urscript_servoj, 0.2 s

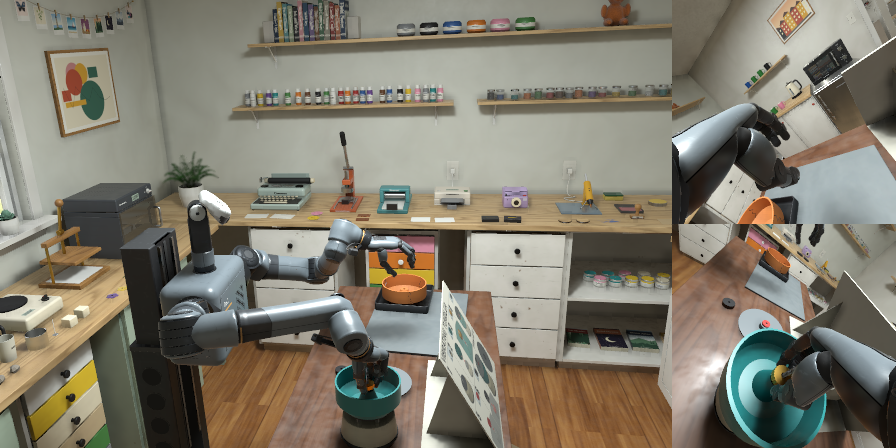R joints 108 93 -101 102 136 -60 -45, 552 -291 138, -1 0 -100, 43 90 -1, 24, tips 16 26 124, 25 67 125, 6 65 124, -13 41 59. L joints 51 48 -28 122 19 -99 59, 617 184 245, 44 10 -89, -87 -20 -45, 44, tips 16 -17 123, 26 -77 125, 6 -77 125, -15 -77 121. Torso joints 543. Base. Camera 688 -1488 943, -15 94 -31, 99 15 -5
servoj([1.8806, 1.6279, -1.7567, 1.7871, 2.3778, -1.0540, -0.7874]) # right
rq_move(192) # right
set_thumb([0.016, 0.026, 0.124]) # right
set_index([0.025, 0.067, 0.125]) # right
set_middle([0.006, 0.065, 0.124]) # right
set_ring([-0.013, 0.041, 0.059]) # right
servoj([0.8973, 0.8307, -0.4828, 2.1267, 0.3308, -1.7307, 1.0237]) # left
rq_move(139) # left
set_thumb([0.016, -0.017, 0.123]) # left
set_index([0.026, -0.077, 0.125]) # left
set_middle([0.006, -0.077, 0.125]) # left
set_ring([-0.015, -0.077, 0.121]) # left
set_torso([0.543])
set_base([0.000, 0.000, 0.0000])

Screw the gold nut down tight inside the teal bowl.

servoj([1.9319, 1.7431, -1.8219, 2.0157, 2.0229, -0.8564, -0.1756]) # right
rq_move(232) # right
set_thumb([0.018, 0.042, 0.120]) # right
set_index([0.024, 0.057, 0.122]) # right
set_middle([0.006, 0.059, 0.122]) # right
set_ring([-0.013, 0.041, 0.058]) # right
servoj([0.8997, 0.8292, -0.4859, 2.1226, 0.3296, -1.7295, 1.0237]) # left
rq_move(138) # left
set_index([0.027, -0.077, 0.125]) # left
set_base([0.000, 0.000, 0.0004])
